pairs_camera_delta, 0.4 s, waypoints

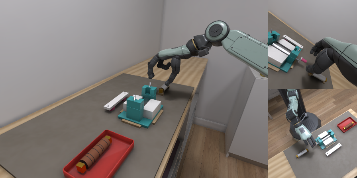R 110 -46 650, -27 82 50, -84 -45 30, 55, tips 19 19 149, 31 93 150, 8 93 150, -13 48 80. Camera 334, 2 -91 -41

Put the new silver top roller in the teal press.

position x=+50 y=+10 z=+107 rotation rx=-2.4 ry=+2.3 rz=-4.5 grip=+1 thumb thumb_x=+0 thumb_y=+0 thumb_z=+0 index index_x=+0 index_y=-1 index_z=+0 ring ring_x=+0 ring_y=+0 ring_z=+0
